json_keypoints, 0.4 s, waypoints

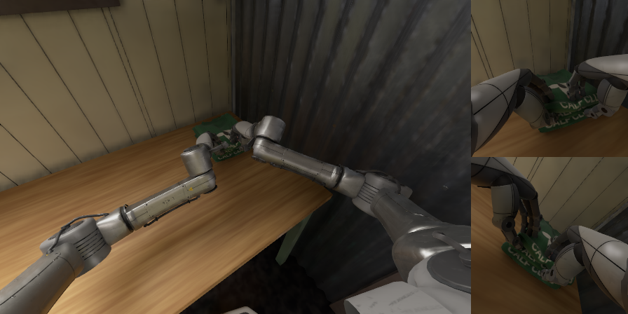R 725 -181 62, 27 7 -96, 89 36 28, 30, tips 15 28 134, 25 74 135, 6 74 136, -11 74 132. L 716 -105 69, 33 -53 -78, -94 -23 -24, 31, tips 15 -27 134, 25 -74 135, 7 -74 135, -11 -75 131. Base. Head -14 45. Camera 135 -21 594, 69 -17 -71, -25 -97 0
{"right": {"points": [692.4, -188.9, 177.6, 702.6, -189.7, 55.4, 747.0, -172.0, 69.1], "thumb": [14.9, 28.0, 134.1], "index": [24.9, 73.8, 135.4], "middle": [6.3, 74.0, 135.7], "ring": [-11.2, 74.2, 131.5]}, "left": {"points": [676.5, -40.8, 162.1, 692.3, -110.7, 62.6, 740.2, -99.2, 75.0], "thumb": [14.7, -27.2, 134.1], "index": [24.9, -74.0, 135.1], "middle": [6.7, -74.5, 135.3], "ring": [-11.4, -75.0, 131.3]}, "base": [0.0, 0.0, 0.000], "head": [-0.248, 0.779]}

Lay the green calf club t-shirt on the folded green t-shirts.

{"right": {"points": [694.5, -188.3, 177.7, 691.8, -193.9, 53.5, 750.3, -170.5, 68.1], "thumb": [13.6, 20.4, 134.1], "index": [25.0, 81.4, 135.4], "middle": [6.3, 82.9, 134.7], "ring": [-11.3, 81.8, 131.5]}, "left": {"points": [676.7, -41.7, 162.7, 682.4, -113.8, 61.7, 743.8, -99.0, 75.2], "thumb": [13.5, -20.0, 134.1], "index": [25.0, -80.9, 135.2], "middle": [6.7, -81.4, 135.3], "ring": [-11.4, -82.2, 131.3]}, "base": [0.0, 0.1, -0.001]}
